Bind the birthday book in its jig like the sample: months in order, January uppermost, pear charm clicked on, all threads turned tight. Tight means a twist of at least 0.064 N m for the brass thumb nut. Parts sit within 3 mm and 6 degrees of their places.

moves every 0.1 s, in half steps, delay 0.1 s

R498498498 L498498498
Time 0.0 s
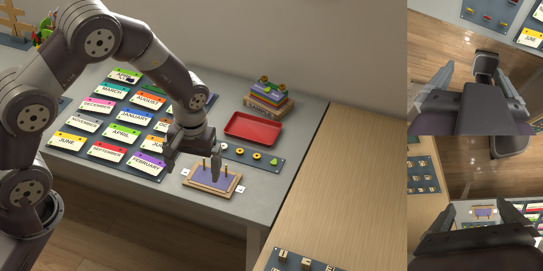C543 R491754490500600499404500528094e453643468 L340762570500600500596501471094e333651526

B501499504
B504496513
B508491526
B513486539
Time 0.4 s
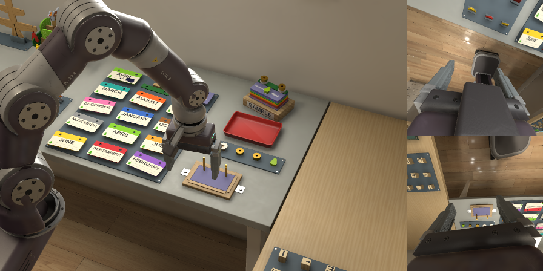C543 R491754496500600499403500524094e454643472 L337762569500600500597500475094e332651526

B517483551
B521480560
B523477568
B525476574
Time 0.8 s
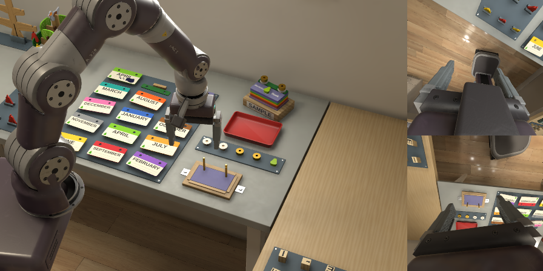C543 R491754522500600499400500508094e458643493 L327762569499600500600501491094e329651526

B526475578
B527475579
B527475578
B525476573
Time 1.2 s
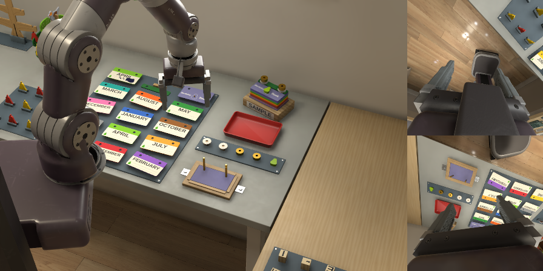C543 R483755557500600499401500485094e458643521 L312762565499600500599501514094e324651523

B522478567
B519481558
B516484549
B512487538
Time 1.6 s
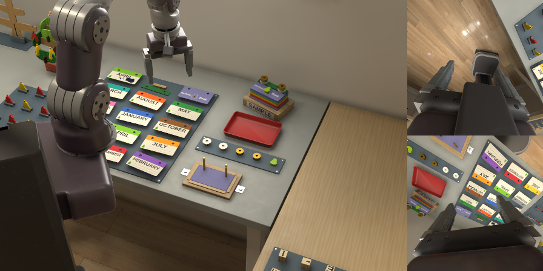C543 R470754584500600499406500467094e453643541 L301762560499600500595501532094e321651521

B508492525
hold
hold
hold
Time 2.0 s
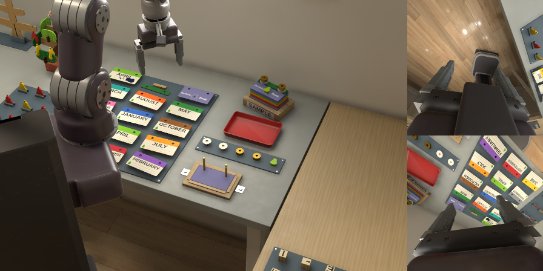C543 R468755588500600499407500464094e451643547 L300762559499600500594501535094e320651520

hold
hold
hold
R500502500 L500502500
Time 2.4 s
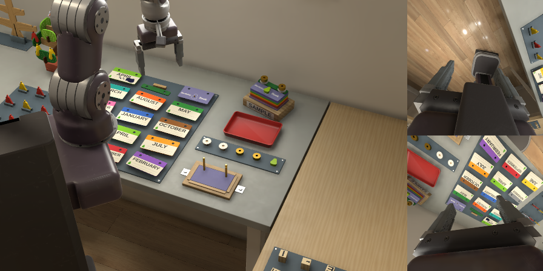C543 R468755588500600499407500464094e451643547 L300762559499600500594501535094e320651520

R500512496e500514500 L500512496e500514500
R500528496e500530498 L500528496e500530500
R500542496e500544502 L500542496e500544502
R500552498e502548506 L498552498e498550506
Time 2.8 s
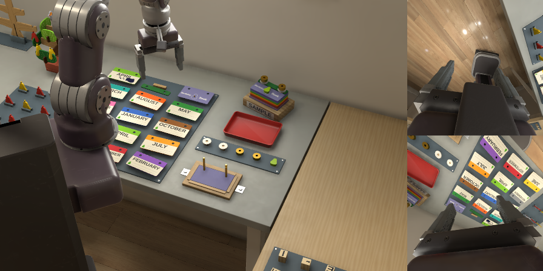C543 R468762587500600499407500464094e451648547 L300770559499600500594501535094e320657521

R500548498e502546504 L498548500e498548504
R498542498e500544502 L500544498e500546502
R498538498e498542500 L500540496e500542500
R500538496e500542500 L500540496e500542500
